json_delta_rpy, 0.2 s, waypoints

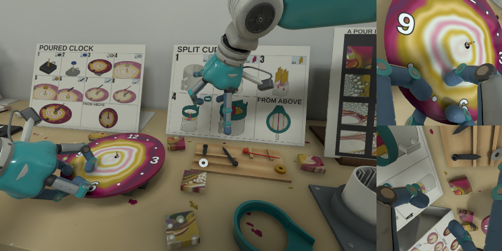R 477 -327 1000, 49 -6 -87, 16 99 2, 36, tips 0 -25 111, 92 0 112, 0 25 111, -92 0 112. L 469 -35 912, 21 -65 -73, 23 -69 69, 7, tips 0 18 112, 19 0 91, 0 -3 117, -19 0 91. Base. Head -34 27. Camera 153 -51 1152, 74 -49 -45, -55 -83 0

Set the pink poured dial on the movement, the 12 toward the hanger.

{"right": {"position": {"x": 0.0, "y": 0.3, "z": 1.0}, "grip": 0.28, "thumb": {"thumb_x": 0.0, "thumb_y": 0.1, "thumb_z": 0.0}, "index": {"index_x": 3.9, "index_y": 0.0, "index_z": -3.9}, "middle": {"middle_x": 0.0, "middle_y": -0.8, "middle_z": -0.1}, "ring": {"ring_x": -2.9, "ring_y": 0.0, "ring_z": -2.8}}, "left": {"position": {"x": 1.6, "y": -1.1, "z": 0.0}, "rotation": {"roll": 0.7, "pitch": 0.2, "yaw": 0.5}, "grip": 0.00, "thumb": {"thumb_x": 0.0, "thumb_y": 5.4, "thumb_z": 4.4}, "index": {"index_x": -0.4, "index_y": 0.0, "index_z": 1.4}, "middle": {"middle_x": 0.0, "middle_y": 15.2, "middle_z": -13.2}, "ring": {"ring_x": 0.4, "ring_y": 0.0, "ring_z": 1.4}}, "base": {"forward": -0.1, "left": -0.1, "turn_left": 0.1}, "head": {"pan": 0.1, "tilt": 0.0}}
